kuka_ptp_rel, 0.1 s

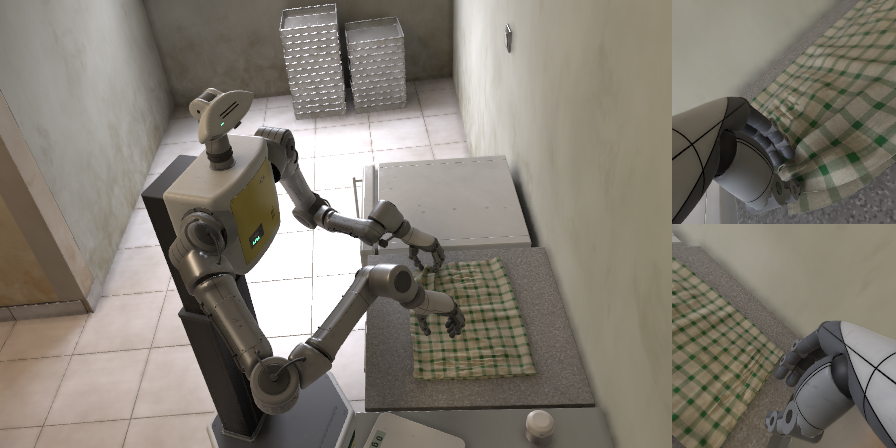R joints 52 47 -52 118 45 -75 46, 640 -113 201, 0 0 -100, 89 46 0, 38, tips 14 24 134, 25 78 135, 6 78 135, -11 78 131. L joints -3 24 -21 124 -3 -74 36, 515 284 20, 12 2 -99, -99 -9 -12, 25, tips 15 -31 134, 25 -73 136, 6 -73 135, -11 -73 131. Torso joints 837. Camera 874 -1116 1367, -33 71 -62, 93 34 -11

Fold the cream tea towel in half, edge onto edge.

R: GRIP(38.3)
L: PTP_REL {A1 -0.34, A2 -0.03, A3 -0.08, A4 0.37, A5 -0.19, A6 -0.06, A7 0.01}
L: GRIP(29.3)
